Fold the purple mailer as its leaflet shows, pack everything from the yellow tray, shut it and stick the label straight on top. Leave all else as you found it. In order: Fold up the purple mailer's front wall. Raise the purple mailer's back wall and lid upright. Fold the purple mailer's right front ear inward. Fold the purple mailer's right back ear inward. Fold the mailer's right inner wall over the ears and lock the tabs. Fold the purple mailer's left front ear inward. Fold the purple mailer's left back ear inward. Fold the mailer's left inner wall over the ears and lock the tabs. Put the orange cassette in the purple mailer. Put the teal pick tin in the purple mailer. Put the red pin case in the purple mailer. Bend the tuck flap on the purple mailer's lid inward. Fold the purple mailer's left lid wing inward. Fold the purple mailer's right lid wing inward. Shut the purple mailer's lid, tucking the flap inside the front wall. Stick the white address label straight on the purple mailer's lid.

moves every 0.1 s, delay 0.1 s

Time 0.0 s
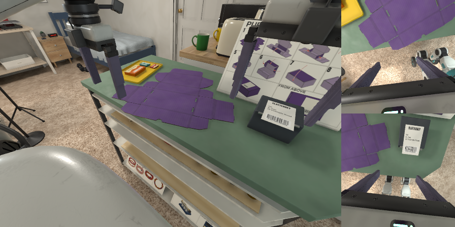C541 R551545307499600500578501437128e584507246 L452556345500600500577500437128e392516308 E539541

hold
R500498500 L500498500
R500494500e500494500 L500494500e500494500
R500488500e500488500 L500488500e500488500
R500483500e500483500 L500483500e500483500
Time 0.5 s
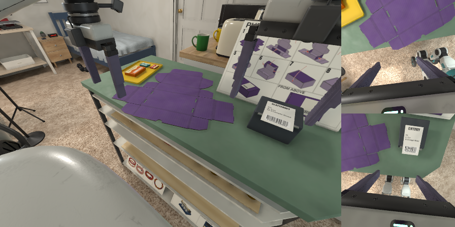C541 R551545307499600500578501437128e584508246 L452556345500600500577500437128e392516308 E539541

R500478500e499480500 L500479500e500479500
R500475500e498477500 L500475500e501475499
R500476500e498477500 L500476500e501476499
R500479500e499479500 L500479500e500479500
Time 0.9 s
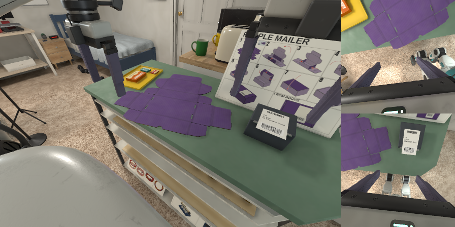C541 R551543307499600500578501437128e584508246 L452554345500600500577500437128e393515308 E539541

R500481500e500480500 L500480500e500480500
R500482500e501481500 L500481500e500481500
R500481500e501481500 L500481500e500481500
R500481500e501481500 L500481500e500481500
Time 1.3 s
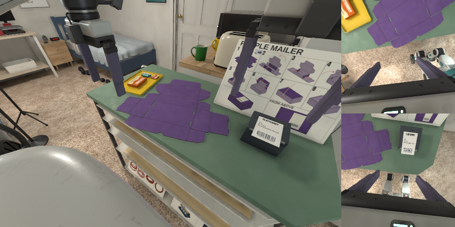C541 R551543307499600500578501437128e583507246 L452554345500600500577500437128e393515308 E539541

R500480500e500480500 L500480500e500481500
R500480500e500480500 L500480500e500480500
R500480500e500480500 L500480500e500480500
R500481500e500480500 L500480500e500480500
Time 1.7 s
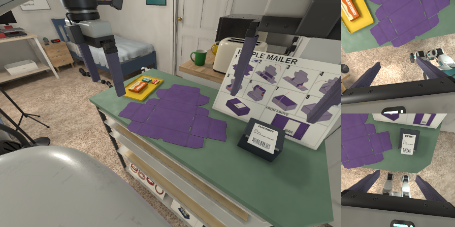C541 R551543307499600500578501437128e583508246 L452554345500600500577500437128e393515308 E539541

R500481500e500481500 L500481500e500481500
R500481500e500481500 L500481500e500481500
R500482500e501481500 L500482500e500482500
R500480500e500480500 L500481500e500481500
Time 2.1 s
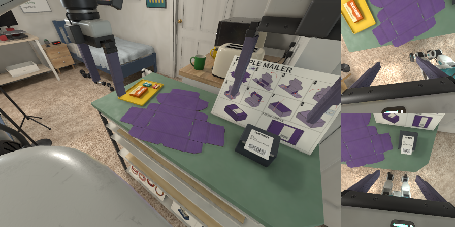C541 R551543307499600500578501437128e583507246 L452554345500600500577500437128e393515308 E539541

R500481500e501481500 L500482500e500482500
R500486500e503484500 L500486500e499485501
R500493500e503490500 L500492500e499491502
hold
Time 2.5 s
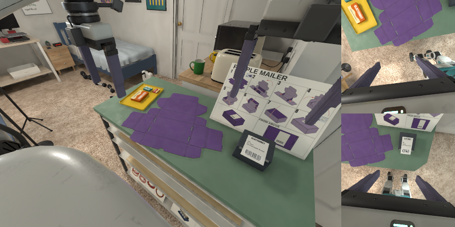C541 R551545307499600500578501437128e584508246 L452556345500600500577500437128e392516308 E539541

hold
hold
R500498500
hold
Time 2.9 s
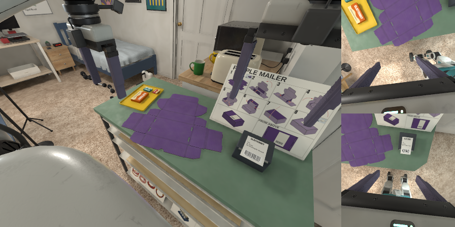C541 R551545307499600500578501437128e584508246 L452556345500600500577500437128e392516308 E539541

B500500501
B500500505
B500500511
B500500517
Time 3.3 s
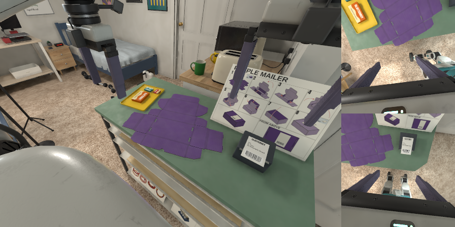C541 R551545307499600500578501437128e584507246 L452556345500600500577500437128e392516309 E539541

B500500523
B500500530
L499500500 B500500536
R499500500 B500500542
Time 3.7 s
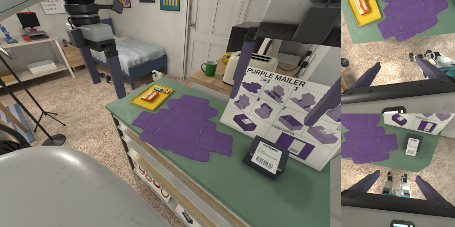C541 R551545307499600500578501437128e584507245 L452556345500600500577500437128e393516310 E539541

B500500547
B500500553
B500500558
R499500501 B500500562
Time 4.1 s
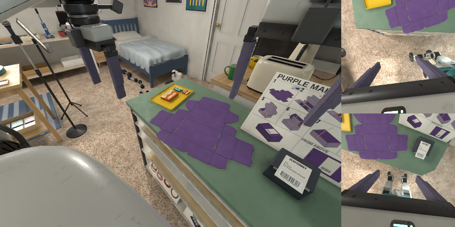C541 R551545307499600500578501437128e585507244 L452556345500600500577500437128e394516311 E539541

L499500500 B500500566
B500500570
B500500573
B500500576
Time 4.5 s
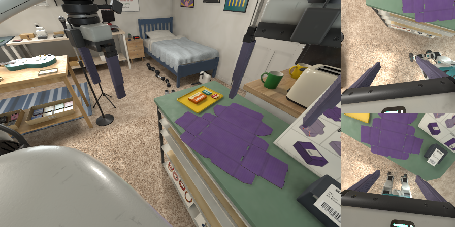C541 R551545307499600500578500437128e585507244 L452556345501600500577500437128e395517311 E539541

B500500579
B500500581
B500500582
L499500499 B500500583
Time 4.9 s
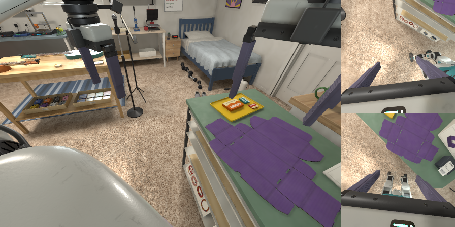C541 R551545307499600500578500437128e585507243 L452556345501600500577499437128e395517311 E539541

B500500584
B500500584
B500500584
B500500583
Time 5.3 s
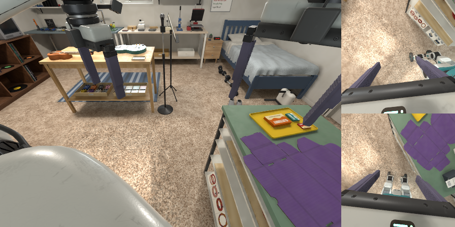C541 R551545307499600500578500437128e585507243 L452556345501600500577499437128e395517311 E539541

B500500582
B500500580
B500500577
B500500574
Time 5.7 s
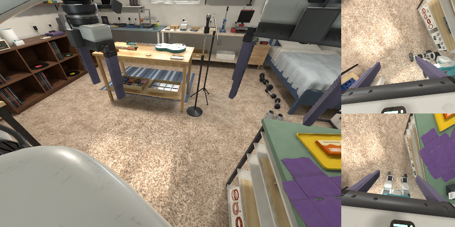C541 R551545307499600500578500437128e585507244 L452556345501600500577499437128e395517311 E539541

B500500571
B500500567
B500500563
L501499500 B500500559
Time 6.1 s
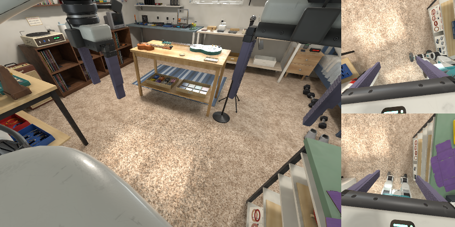C541 R551545307500600500578500437128e584507244 L452556345501600500577499437128e394517311 E539541

B500500554
B500500548
B500500543
B500500538
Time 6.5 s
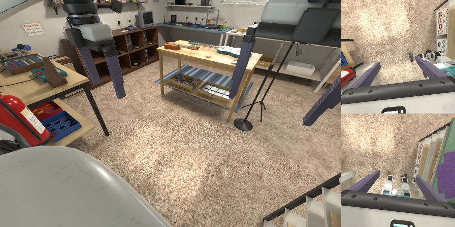C541 R551545307500600500578500437128e584507245 L452556345501600500577500437128e394516310 E539541

R501500499 B500500532
L501500500 B500500525
B500500519
B500500513
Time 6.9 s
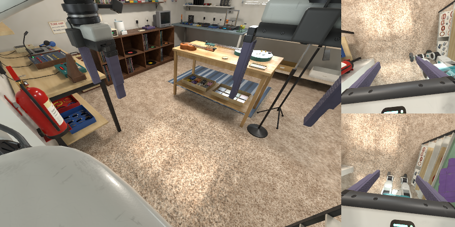C541 R551545307500600500578500437128e584507246 L452556345501600500577500437128e393516309 E539541

R501500500 B500500507
B504500502
L501500500 B513500500
B526500500
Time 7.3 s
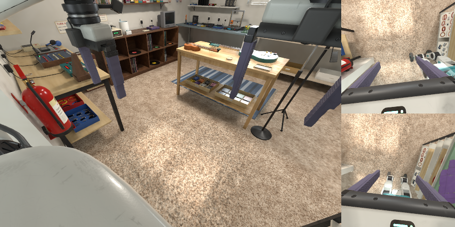C541 R551545307500600500578501437128e584508246 L452556345501600500577500437128e392516308 E539541

B538500500
B549500500
B556500500
B561500500
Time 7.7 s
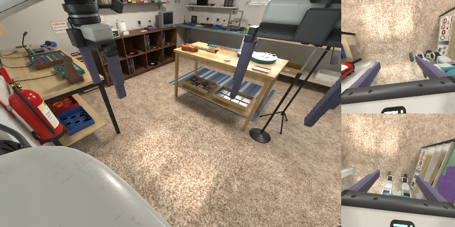C541 R551545307500600500578501437128e582508244 L452556345501600500577500437128e390516306 E539541

B563500501
B562500501
B557500500
B550500500
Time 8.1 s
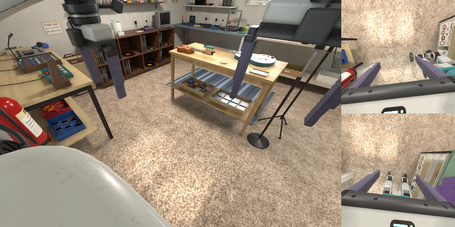C541 R551545307499600500578501437128e582507243 L452556345500600500577500437128e390516305 E539541

B541500500
B531500500
B518500500
hold
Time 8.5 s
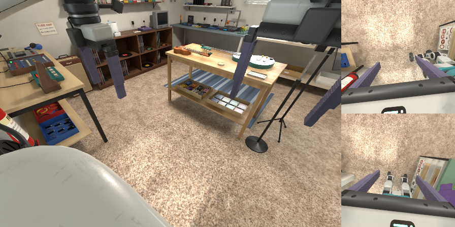C541 R551545307499600500578501437128e583507245 L452556345500600500577500437128e391516307 E539541

B500500495
B500500488
B502500480
L502501502 B504500473
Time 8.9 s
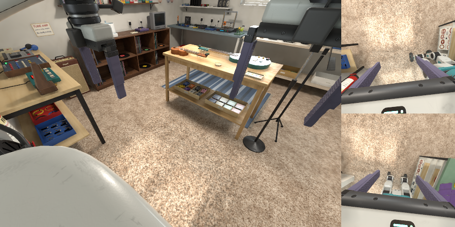C541 R551545307500600500578500437128e584508247 L452556345501600500577500437128e392516308 E539541

R501500500 B504500465
B504500458
B505500452
L501500500 B506500446
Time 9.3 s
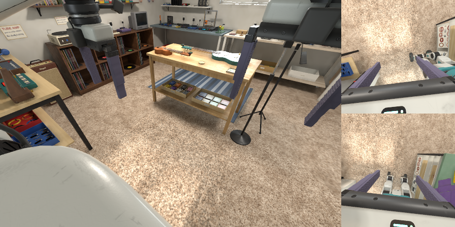C541 R551545307500600500578501437128e584508248 L452556345500600500577500437128e391515306 E539541

R501500500 B506500441
L501500500 B506499436
B507499431
B507500427
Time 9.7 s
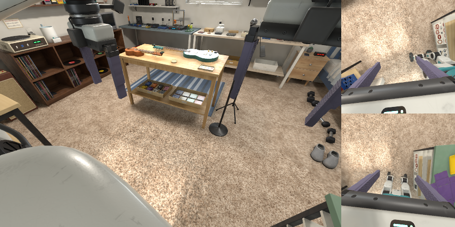C541 R552545307499600500578501437128e583507248 L453556345500600500577500437128e390515305 E539541

B507500424
R500500500 L500500500 B508499421
B508499419
B508499418
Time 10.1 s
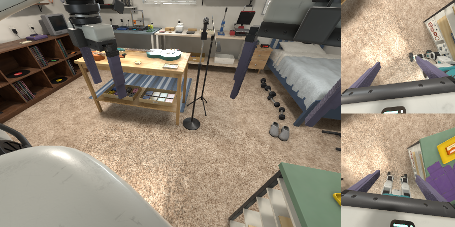C541 R552545307499600500578501437128e583508249 L453556345500600500577500437128e390515305 E539541

B508500417
B508500417
B508499418
B507499420
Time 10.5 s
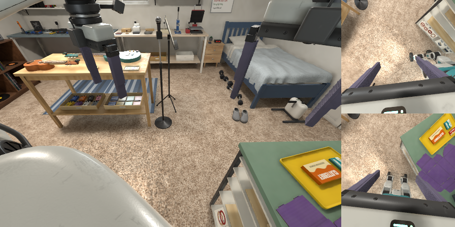C541 R552545307499600500578501437128e583507248 L453556345500600500577500437128e390515305 E539541

B507499423
B507500426
B507500429
B507500433
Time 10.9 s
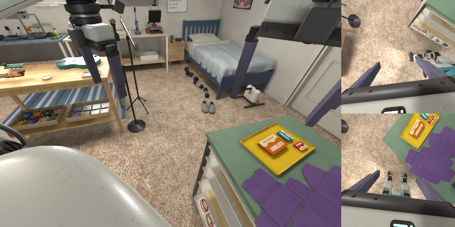C541 R552545307499600500578501437128e583508248 L453556345500600500577500437128e390515305 E539541

B506499438
B505499443
B505500449
R499500500 L499500500 B504500456
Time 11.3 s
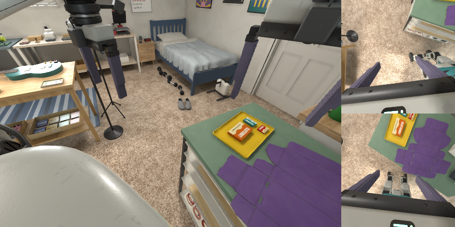C541 R552545307499600500578501437128e584508248 L453556345500600500577500437128e391515306 E539541

B504500462
B503500469
B502500476
L499500500 B501500484
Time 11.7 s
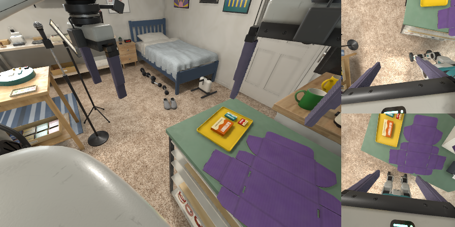C541 R551545307499600500578501437128e584508247 L452556345500600500577500437128e391515307 E539541

R499500500 L498500499 B501500492
hold
R499500501
hold
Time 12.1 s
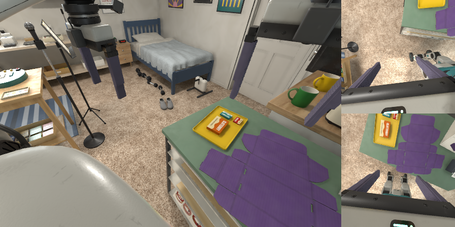C541 R551545307499600500578501437128e584508246 L452556345500600500577500437128e392516308 E539541

hold
hold
E491503
E468512
E436523
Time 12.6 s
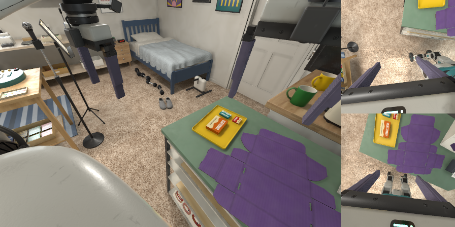C541 R550545308499600500579501438128e584507248 L450556344500600500579500438128e391516306 E538541

E409533
E399537
E409533
E438522
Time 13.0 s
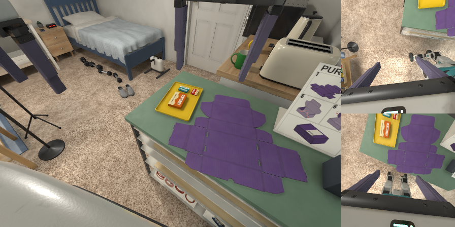C549 R518542322499600500596501471128e571505278 L412553319500600500596500471128e370513263 E517549

hold
hold
hold
hold
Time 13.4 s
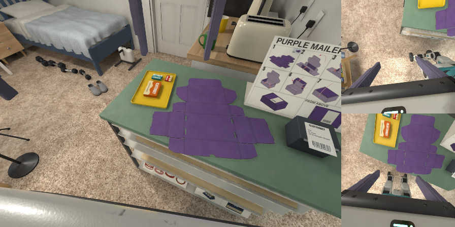C552 R503541324499600500599501487128e563504289 L399552305500600500599500486128e367512242 E508552

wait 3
L500501500
L501503501500499499500
L503507503500498497500
L505512505500496495500
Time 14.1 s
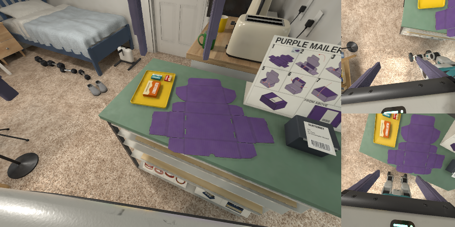C552 R503541324499600500599501487128e563504290 L399553305502600500599499488128e367512242 E508552

L507516507500495494500
L510520509500494493500
L514524510499493491500e496522505
L519526511499492489500
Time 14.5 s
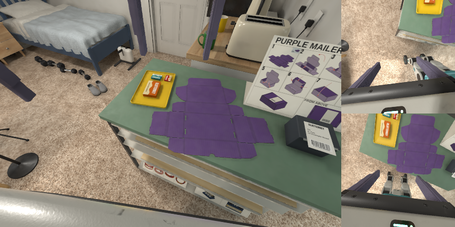C552 R503541324499600500599501487128e563504290 L403561308511599500599489496128e365519244 E508552

L524529513498491488500
L530531515498491487500e500534514
L536533515497491486500e502539517
L544532515496491486500e505538519
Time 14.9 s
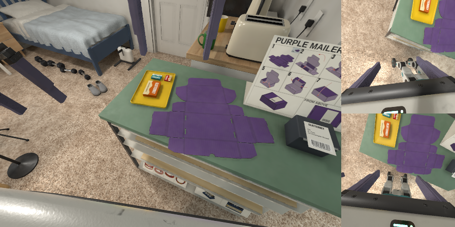C552 R503541324499600500599501487128e563503290 L414574314530595500595470510128e364532248 E508552

L552531515495492486500e509539522
L561529513493493485500e513539525
L568527510492493485500e517537527
L575523507492494485500e521535528
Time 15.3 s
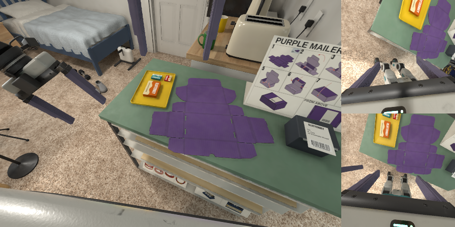C552 R503541324499600500599501487128e563504290 L438588320550586495584452524128e368550259 E508552

L582518502491496486500e526534530
L587513495490498487500e531531532
L591508488489499488500e536528533
L592503480489500489500e540524533
